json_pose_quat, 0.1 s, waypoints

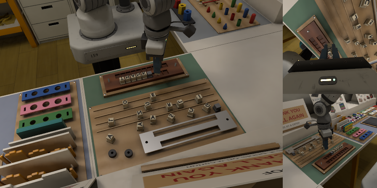R 425 148 876, 0 0 -100, 89 -45 0, 14. Camera 922 -12 1349, -64 13 -75, 27 96 -6
{"arm": {"position": [0.425, 0.148, 0.876], "rotation": [0.001, -0.852, -0.524, 0.000], "gripper": 0.014}}

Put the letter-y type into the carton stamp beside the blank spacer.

{"arm": {"position": [0.416, 0.147, 0.874], "rotation": [0.001, -0.800, -0.600, 0.000], "gripper": 0.000}}
